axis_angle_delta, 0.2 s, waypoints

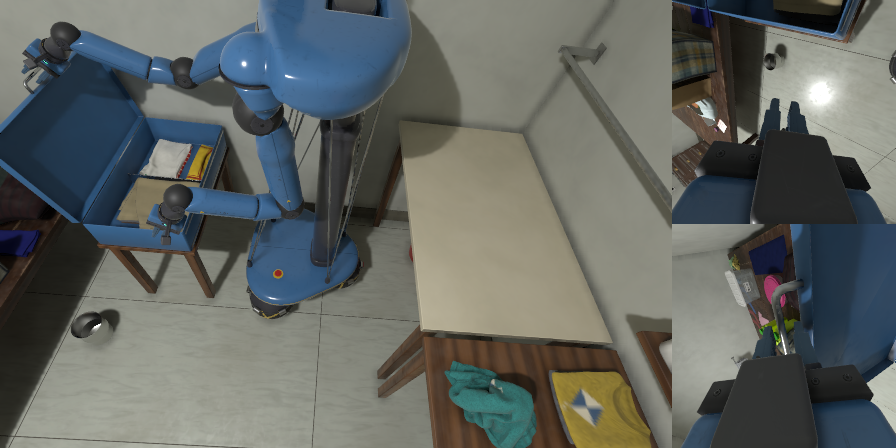R 870 -116 526, 79 0 -62, -62 0 -79, 28. L 418 289 281, 50 0 -86, -86 0 -50, 14. Base. Camera -73 859 1215, -6 -58 -81, -99 -4 10

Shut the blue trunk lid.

right position: 0.0 -0.1 0.0; gripper: 2.2
left position: 0.0 0.0 0.0
base: 0.0 0.0 0.0
